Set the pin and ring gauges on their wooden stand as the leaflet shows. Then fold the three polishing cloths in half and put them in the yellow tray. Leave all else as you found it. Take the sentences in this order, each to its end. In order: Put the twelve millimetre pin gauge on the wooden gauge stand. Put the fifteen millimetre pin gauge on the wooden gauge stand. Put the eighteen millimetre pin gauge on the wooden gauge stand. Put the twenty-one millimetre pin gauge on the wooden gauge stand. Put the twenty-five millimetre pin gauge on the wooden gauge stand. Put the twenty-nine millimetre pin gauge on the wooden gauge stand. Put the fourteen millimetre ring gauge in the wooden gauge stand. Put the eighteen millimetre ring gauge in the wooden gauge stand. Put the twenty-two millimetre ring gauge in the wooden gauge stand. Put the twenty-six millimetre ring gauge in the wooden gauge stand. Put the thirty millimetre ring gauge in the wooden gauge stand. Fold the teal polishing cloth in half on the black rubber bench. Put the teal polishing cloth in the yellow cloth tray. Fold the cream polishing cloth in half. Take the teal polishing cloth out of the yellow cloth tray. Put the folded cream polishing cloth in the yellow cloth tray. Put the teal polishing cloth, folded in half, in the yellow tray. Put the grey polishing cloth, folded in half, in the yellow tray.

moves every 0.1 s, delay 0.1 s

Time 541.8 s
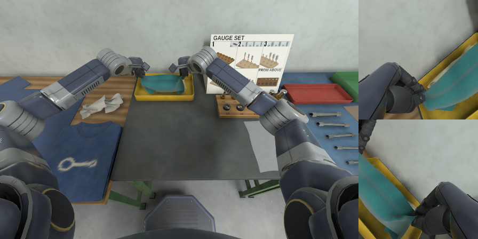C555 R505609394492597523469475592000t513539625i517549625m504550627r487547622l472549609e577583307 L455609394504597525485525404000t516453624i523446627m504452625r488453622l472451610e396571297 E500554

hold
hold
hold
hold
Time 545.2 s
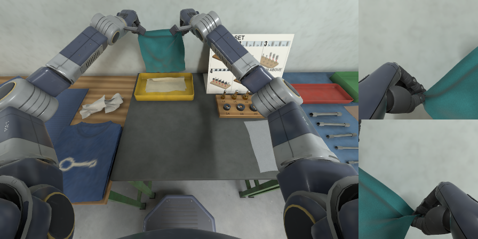C555 R506571425483578561479437575000t513538626i517549625m504549627r487547622l472549609e566570314 L455571426510578562487563423000t516453624i523446627m504452625r488453622l472451610e407563307 E500554

R501499519506502502500 L500500519506500499500
R501502517505502501500 L500502517505500499500
R501504515505501501500 L500504515505500500500
R501504511504500501500 L500505511504499500500
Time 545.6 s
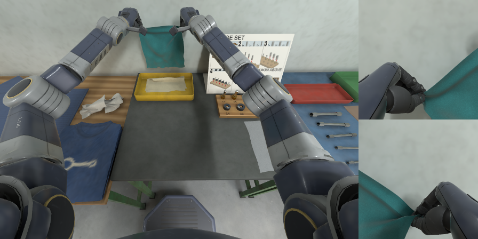C555 R506571434483573567482431570000t513538626i517549625m504549627r487547622l472549609e559568315 L455571435511573568488569428000t516453624i523446627m504452625r488453622l472451610e413563310 E500554

R502503507503500501500 L500504507503499500500
R502500503 L501501502
R501499499
hold
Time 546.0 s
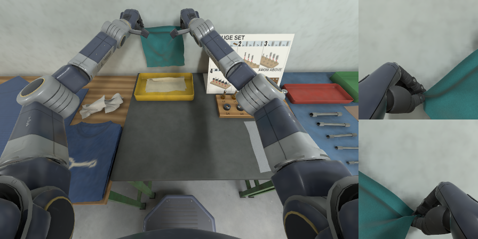C555 R506573438482570569483428568000t513538626i517548625m504549627r487547622l472549609e555568315 L455573439511570571489572431000t516453624i523446627m504452625r488453622l472451610e418565312 E500554

L500499498
hold
hold
hold
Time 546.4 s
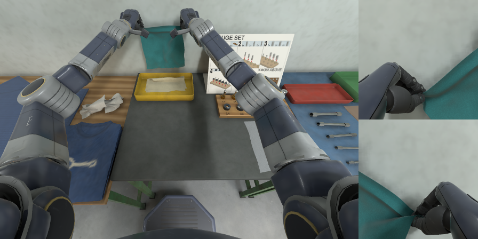C555 R506573438482570570483428567000t513538626i517548625m504549627r487547622l472549609e555568315 L455573439511570571489572431000t516453624i523446627m504452625r488453622l472451610e418565312 E500554

hold
hold
hold
hold
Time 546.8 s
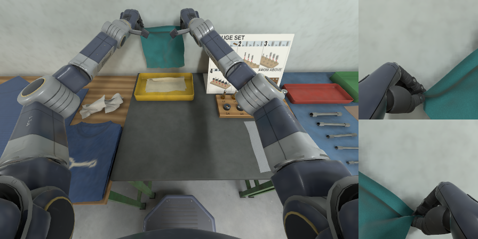C555 R506573438482570570483428568000t513538626i517548625m504549627r487547622l472549609e555568315 L455573439511570571489572431000t516453624i524446627m504452625r488453622l472451610e418565312 E500554

hold
hold
hold
hold
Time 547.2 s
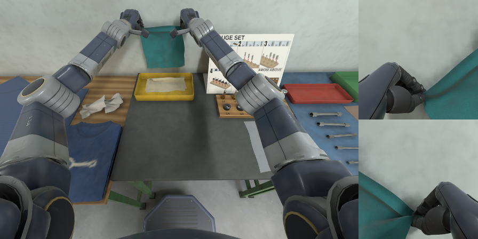C555 R506573438482570570483428568000t513538626i517548625m504549627r487547622l472549609e555568315 L455573439511570571489572431000t516453624i523446627m504452625r488453622l472451610e418565312 E500554

hold
hold
hold
hold
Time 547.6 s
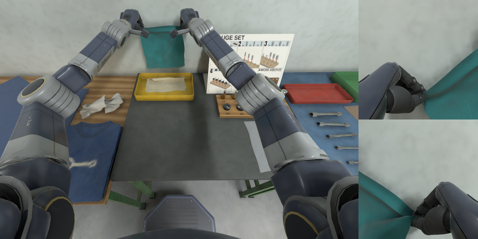C555 R506573438482570570483428568000t513538626i517548625m504549627r487547622l472549609e555568315 L455573439511570571489572431000t516453624i523446627m504452625r488453622l472451610e418565312 E500554

hold
hold
hold
hold
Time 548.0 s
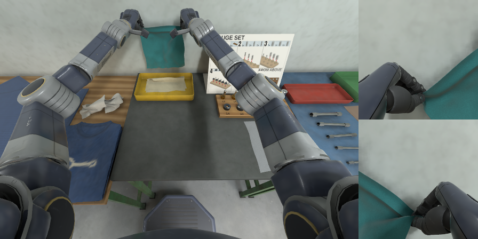C555 R506573438482570570483428568000t513538626i517548625m504549627r487547622l472549609e555568315 L455573439511570571489572431000t516453624i523446627m504452625r488453622l472451610e418565312 E500554

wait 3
R501502497 L501501497
R501505497 L501505497
R501508497 L501509498
R501511497 L501511498
R501512497 L500512497
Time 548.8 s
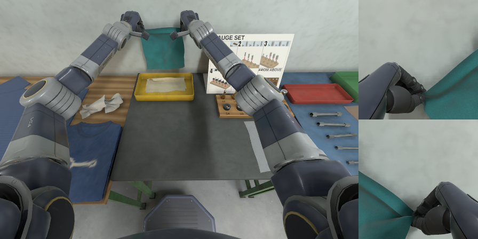C555 R506575438483570570483428568000t513538626i517548625m504549627r487547622l472549609e555569315 L455575439511570571489572431000t516453624i523446627m504452625r488453622l472451610e418567312 E500554

R501513497 L500513496
R501512494e502505500 L500512494499500499500
R501510492499500500500e505505499 L501510492
R501507489497500500500 L501508489497500501500
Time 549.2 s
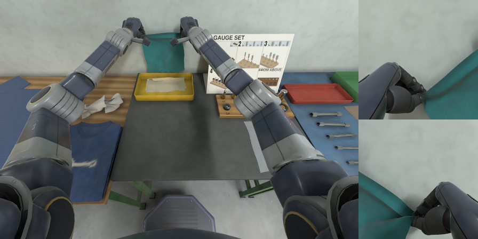C555 R506581438482570570483428567000t513538626i517548625m504549627r487547622l472549609e555572314 L455581438511570571489571431000t516453624i523446627m504452625r488453622l472451610e418571311 E500554

R501506486496499499500 L500506487496500501500
R501504485496499499500 L500504486496500501500
R501505484495499499500 L501504485495500501500
R501504484495499498500 L500504484495500501500
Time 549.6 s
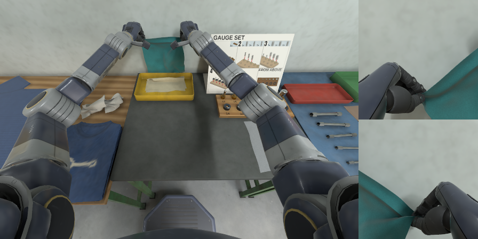C555 R506584433482573566482432571000t513538626i517549625m504549627r487547622l472549609e560575314 L455584434510573567488568428000t516453623i523446627m504452625r488453622l472451610e414573309 E500554

R501503485495499498500 L500503484495500500500
R500503485495499499500 L500504484495500500500e491494497
R501504485495498498500 L501503485495500501500e492493497
R501504484495498498500 L500503485494500501500e494496497
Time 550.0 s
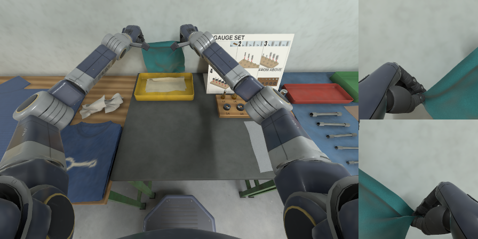C555 R506586427483578560479438575000t513538626i517549625m504549627r487547622l472549609e565576313 L455586428510578562488562423000t516453623i524446627m504452625r488453622l472451610e410573307 E500554

R502504485495499499500 L500504485494500501500e495498497
R501505486495499499500 L501504485495500501500e495498497
R501505486495499498500 L501506486495500501500
R501505486495499498500 L500506487495500501500
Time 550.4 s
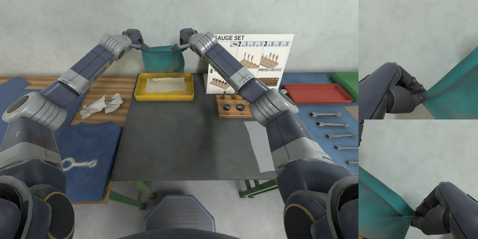C555 R506589421483583554476444579000t513539626i517549625m504549627r487547622l472549609e568577312 L455589422508583555487556418000t516453623i524446627m504452625r488453622l472451610e406572305 E500554

R500506486495498498500 L500506487495500501500
R501507487495498498500 L500506486495500501500
R501507487496499499500 L500507486495500500500
R501507488496499499500 L500507488496500500500
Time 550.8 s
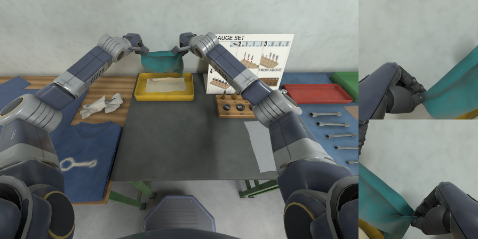C555 R506592415485587547473450583000t513539625i517549625m504549627r487547622l472549609e571578311 L455592416507587549487550414000t516453623i524445627m504452625r488453622l472451610e404572303 E500554

R501506489496499498500 L500506489496501501500
R501505491497499498500 L500505491497500501500
R501504493498499499500 L500503493498500501500
R501502496 L500502496
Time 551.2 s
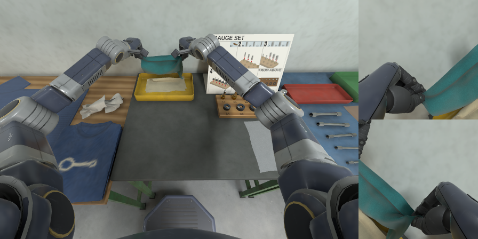C555 R506595411486589543471455585000t513539625i517549625m504549627r487547622l472549609e573579310 L455595412507589545486545412000t516453623i524445627m504452625r488453622l472451610e402573302 E500554

L500500498499500500500
hold
hold
hold
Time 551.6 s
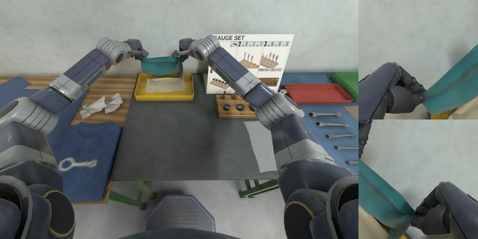C555 R506595410486590541471456585000t513539625i517549625m504549627r487547622l472549609e573580310 L455596411507590543486544411000t516453623i524445627m504452625r488453622l472451610e402573301 E500554

hold
R501500496499500500500 L500501496
R501502494498499499500 L500503494499500500500
R501505491498499499500 L500505491497500501500
R501507489497498499500 L500506489496500501500e498496500
R501508488496498499500e504500499 L500508488496500501500
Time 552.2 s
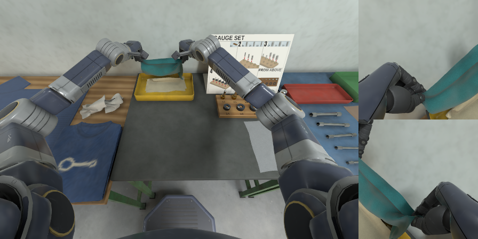C555 R506597408486591539469458586000t513539625i517549625m504549627r487547622l472549609e574580309 L455597409506591541486542410000t516453623i524445627m504452625r488453622l472451610e401574301 E500554

R501509487496497498500e504500499 L500508487496500501500
R501509487496497498500e503501499 L501510487495500500500
R501510487496497498500e503501499 L500510487495500500500
R501510487496497498500 L500510487496500501500
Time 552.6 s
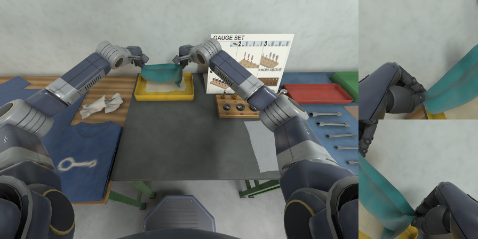C555 R506601403486593533465464587000t513539625i517549625m504550627r487547622l472549609e576581308 L455601404506593535485536408000t516453623i524445627m504452625r488453622l472451610e399573299 E500554

R501511488496498498500 L500510487496500501500
R501511488496498499500 L500510488496500501500
R501511488497497499500 L500511488497500501500
R501511489497497498500 L501511489497500501500
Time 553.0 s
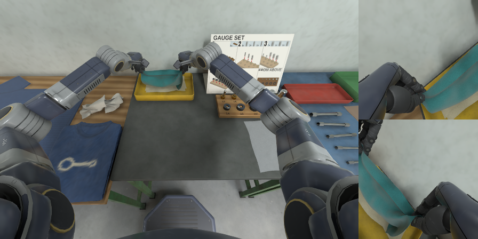C555 R506606398487595527461470587000t513539625i517549625m504550627r487547622l472549609e578582307 L455606398505595529485530406000t516452623i524445627m504452625r488453622l472451610e398575298 E500554

R501510490497497498500 L500509490497500500500
R501507492 L500507492498500500500
R501505494499499499500 L500505494498500501500
R501502496 L500502496
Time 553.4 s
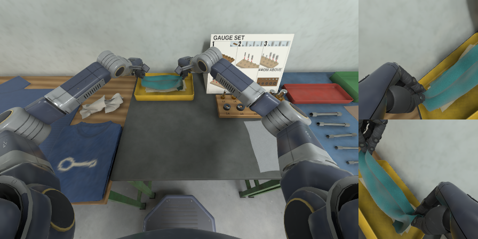C555 R505610394488597523457474587000t513539625i517549625m504550627r487547622l472549609e579584306 L455611394504597526485526405000t516452623i524445627m504452625r488453622l472451610e397577296 E500554

hold
hold
hold
hold
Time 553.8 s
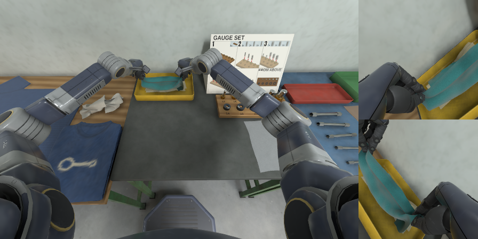C555 R505611393489597522457475586000t513539625i517549625m504550627r487547622l472549609e579585306 L455611394504597525485525404000t516452623i524445627m504452625r488453622l472451610e397577296 E500554

hold
hold
hold
hold
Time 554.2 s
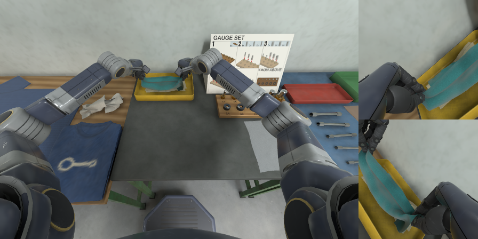C555 R505611393489597522457475586000t513539625i517549625m504550627r487547622l472549609e579585306 L455611394504597525485525404000t516452623i524445627m504452625r488453622l472451610e397577296 E500554

hold
hold
hold
hold
